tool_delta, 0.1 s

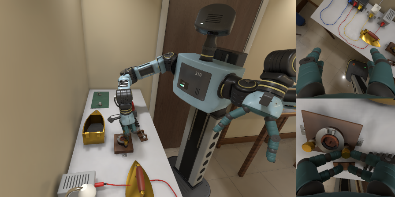R -50 543 636, 12 99 5, -43 0 90, 15, tips 19 -15 109, 19 16 109, -19 12 108, -19 -13 109. L 279 266 316, -32 90 -30, -74 -4 68, 112, tips 19 66 131, 19 -66 131, -19 -66 131, -19 66 131. Base. Camera 583, 4 46 89, 100 -10 0

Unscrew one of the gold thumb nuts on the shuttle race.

R500501501500500498485t500518484i500475474m500479477r500522476 L500500500500500500500 B500500500
